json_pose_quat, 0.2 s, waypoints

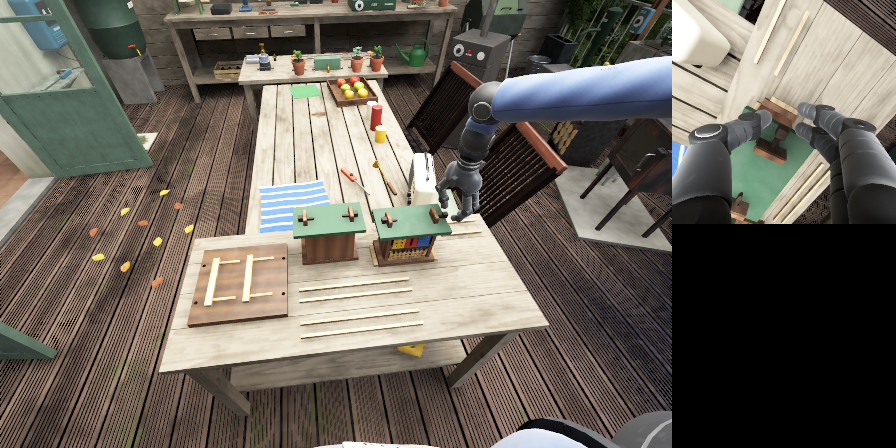R 771 -462 198, 3 -5 -100, -90 -45 -1, 32, tips 0 -28 176, 15 26 178, -15 27 178. Base. Camera 137 -17 863, 67 -7 -73, -11 -99 0
{"arm": {"position": [0.771, -0.462, 0.198], "rotation": [0.012, 0.850, -0.526, 0.027], "gripper": 0.032, "thumb": [0.000, -0.028, 0.176], "index": [0.015, 0.026, 0.178], "middle": [-0.015, 0.027, 0.178]}, "base": [0.000, 0.000, 0.000]}

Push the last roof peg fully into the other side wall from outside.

{"arm": {"position": [0.783, -0.466, 0.199], "rotation": [-0.036, 0.843, -0.534, 0.056], "index": [0.015, 0.027, 0.178]}}
